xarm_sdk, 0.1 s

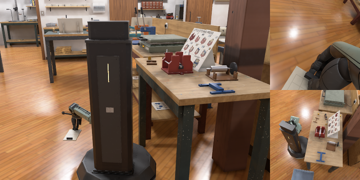R 441 467 250, -14 6 -99, 99 5 -14, 7, tips 19 42 148, 30 67 149, 7 70 149, -14 52 67. Base. Camera -1507 -285 1300, 94 9 -32, 10 -100 0
arm.set_servo_cartesian([441.1, 467.4, 249.6, -171.8, -3.7, 92.3])
arm.set_gripper_position(53)
arm.move_thumb(18.8, 42.1, 147.9)
arm.move_index(29.6, 66.5, 149.1)
arm.move_middle(7.2, 70.2, 149.0)
arm.move_ring(-13.6, 52.2, 67.2)
base.move(0.0, 0.0, 0.0)

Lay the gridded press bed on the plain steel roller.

arm.set_servo_cartesian([440.9, 467.4, 269.9, -171.3, -3.6, 92.3])
arm.set_gripper_position(0)
arm.move_thumb(23.4, 72.7, 134.7)
arm.move_index(27.9, 54.7, 143.9)
arm.move_middle(6.8, 56.1, 141.7)
arm.move_ring(-13.6, 52.3, 67.2)
